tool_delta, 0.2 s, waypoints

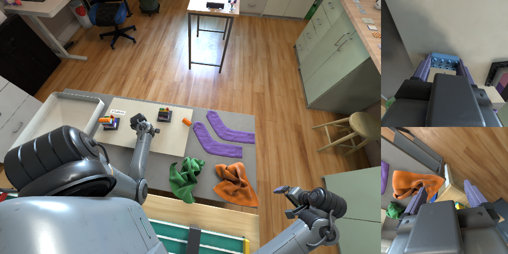R 422 716 -11, 0 100 0, 60 0 -80, 94. L -272 880 363, 0 100 0, 40 0 91, 62. Base. Head 53 64. Camera 910, 0 90 44, 100 0 0

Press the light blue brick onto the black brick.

R500500500 L500500499500500501490 B500500500
